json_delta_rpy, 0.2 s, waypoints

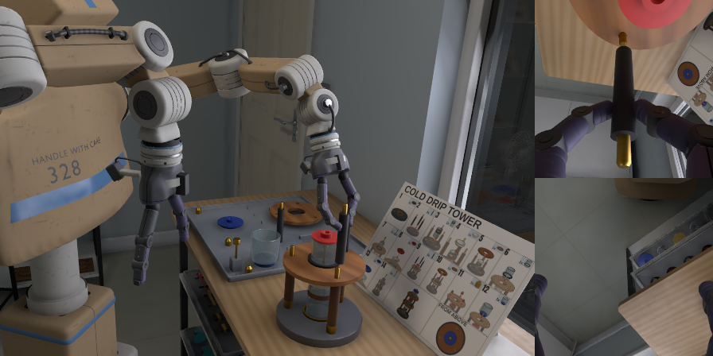R 366 -184 319, 0 0 -100, 0 100 0, 126, tips 0 -74 146, 0 74 147. L 606 118 285, 34 -25 -91, 59 81 0, 13, tips 0 15 145, 0 -14 146. Base. Camera 694 -810 687, -25 91 -33, 96 27 5

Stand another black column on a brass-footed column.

{"right": {"position": {"x": 0.0, "y": 0.3, "z": 0.0}, "index": {"index_x": 0.0, "index_y": -0.1, "index_z": 0.0}}, "left": {"position": {"x": -1.2, "y": 2.0, "z": -1.0}, "grip": 0.00, "thumb": {"thumb_x": 0.0, "thumb_y": -24.8, "thumb_z": -13.3}, "index": {"index_x": 0.0, "index_y": 36.7, "index_z": -22.6}}, "base": {"forward": 0.1, "left": 0.0, "turn_left": 0.0}}
